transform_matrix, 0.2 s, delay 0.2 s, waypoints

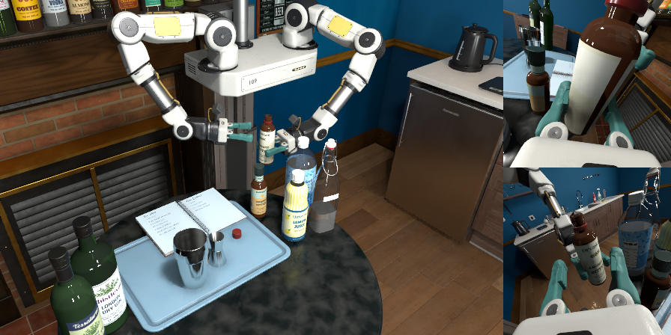R 260 -204 220, 56 82 -9, 82 -57 -1, 63. L 291 -161 160, -16 -98 -10, -99 16 0, 43. Camera 1178 -892 840, -66 51 -55, 60 80 1
right matrix: 0.054 0.824 0.564 0.260 0.068 -0.567 0.821 -0.204 0.996 -0.006 -0.087 0.220; gripper: 0.063
left matrix: -0.013 -0.987 -0.158 0.291 -0.104 0.158 -0.982 -0.161 0.994 0.003 -0.105 0.160; gripper: 0.043

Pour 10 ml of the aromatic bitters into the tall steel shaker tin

right matrix: 0.054 0.824 0.564 0.284 0.070 -0.567 0.821 -0.172 0.996 -0.004 -0.088 0.221
left matrix: -0.016 -0.990 -0.143 0.292 -0.107 0.144 -0.984 -0.160 0.994 -0.001 -0.108 0.160; gripper: 0.034
